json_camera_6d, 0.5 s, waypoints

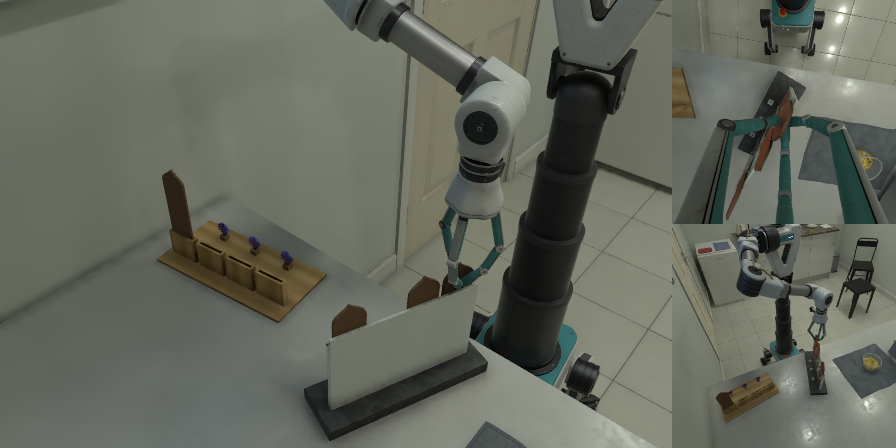R 201 88 1038, -2 80 60, 45 54 -71, 4, tips 0 -10 199, 6 5 199, -5 5 199. Base. Camera 1682, -1 -79 -61
{"arm": {"position": [0.201, 0.088, 1.038], "rotation": [0.891, -0.257, 0.375, 0.454, 0.543, -0.707], "gripper": 0.004, "thumb": [0.000, -0.010, 0.199], "index": [0.006, 0.005, 0.199], "middle": [-0.005, 0.005, 0.199]}, "base": [0.000, 0.000, 0.000]}

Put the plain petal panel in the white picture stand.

{"arm": {"position": [0.191, 0.040, 1.007], "rotation": [0.895, -0.253, 0.369, 0.446, 0.544, -0.711], "gripper": 0.030, "thumb": [0.000, -0.024, 0.200], "index": [0.019, 0.012, 0.199], "middle": [-0.020, 0.012, 0.199]}, "base": [0.000, 0.000, 0.000]}
